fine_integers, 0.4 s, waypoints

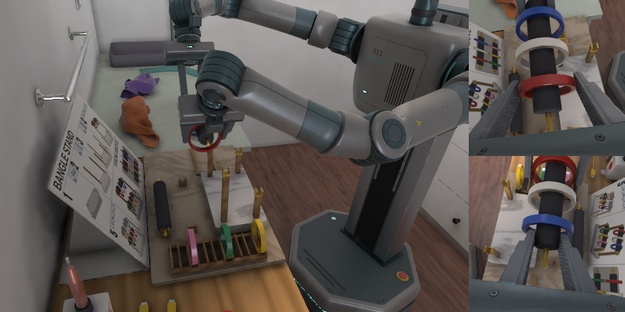R 699 -162 276, 19 57 -80, 95 -32 0, 35. L 739 -38 264, -19 -59 -79, -95 31 0, 79. Base. Camera 1072 590 682, -46 -69 -56, -85 53 4
69884,-16235,27639,-21668,-15606,-7257,3453,73868,-3847,26393,15015,-20642,5192,7907,0,0,0

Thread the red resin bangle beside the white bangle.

69878,-16228,27681,-21644,-15590,-7292,90,73866,-3851,26402,15014,-20644,5188,10310,1,4,0
